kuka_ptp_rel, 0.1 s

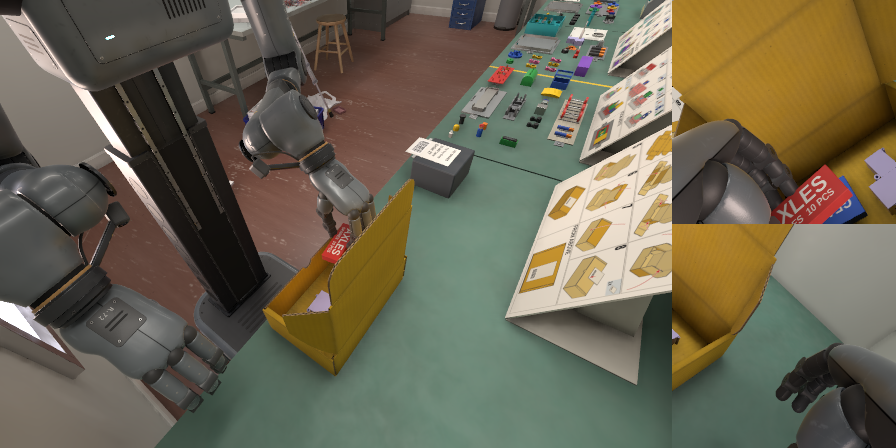R joints -24 13 -4 135 14 -73 -4, 409 -278 954, 0 0 -100, 99 17 0, 63, tips 17 7 124, 27 86 125, 6 86 125, -16 86 121. L joints -4 18 -52 114 -23 -71 59, 432 23 910, 6 -7 -100, -100 -2 -6, 27, tips 16 -18 124, 25 -63 125, 6 -61 125, -14 -58 121. Torso joints 787. Base. Camera 664 -266 1347, -45 51 -73, 80 60 -6

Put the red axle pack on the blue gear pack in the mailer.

R: PTP_REL {A1 -0.27, A2 -0.03, A3 -0.03, A4 0.27, A5 -0.04, A6 0.07, A7 -0.04}
L: PTP_REL {A1 0.41, A2 -0.37, A3 0.03, A4 -0.55, A5 0.02, A6 0.04, A7 0.03}
L: GRIP(12.6)
